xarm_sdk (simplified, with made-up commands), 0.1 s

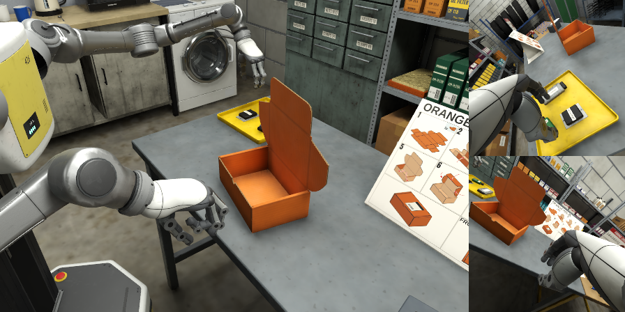R 505 -395 203, 19 6 -98, 93 31 20, 26, tips 15 30 134, 25 71 136, 7 72 135, -11 44 72. L 721 425 135, 0 0 -100, -50 86 0, 64, tips 12 -12 134, 26 -93 136, 7 -91 135, -11 -44 70. Base. Camera 522 -871 667, 8 83 -55, 99 -12 -3
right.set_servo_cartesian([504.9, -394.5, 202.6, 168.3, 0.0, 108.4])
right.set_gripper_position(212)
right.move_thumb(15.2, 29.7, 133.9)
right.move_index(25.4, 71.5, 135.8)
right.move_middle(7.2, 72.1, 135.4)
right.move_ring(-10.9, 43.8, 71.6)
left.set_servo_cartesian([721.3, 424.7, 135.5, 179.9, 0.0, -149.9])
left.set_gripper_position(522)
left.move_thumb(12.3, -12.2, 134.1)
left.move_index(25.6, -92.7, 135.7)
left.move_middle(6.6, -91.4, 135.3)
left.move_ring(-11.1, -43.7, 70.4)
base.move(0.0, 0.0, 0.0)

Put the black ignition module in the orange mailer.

right.set_servo_cartesian([504.8, -394.4, 202.7, 168.3, 0.0, 108.4])
right.set_gripper_position(211)
right.move_thumb(15.3, 29.5, 133.9)
right.move_middle(7.0, 72.4, 134.6)
right.move_ring(-11.0, 43.8, 71.7)
left.set_servo_cartesian([709.7, 406.4, 95.5, 179.9, -0.1, -150.4])
left.set_gripper_position(534)
left.move_thumb(11.8, -10.2, 134.2)
left.move_index(25.6, -92.5, 135.7)
left.move_middle(6.5, -91.5, 135.6)
left.move_ring(-11.1, -43.6, 71.9)
base.move(0.0, 0.1, 0.0)
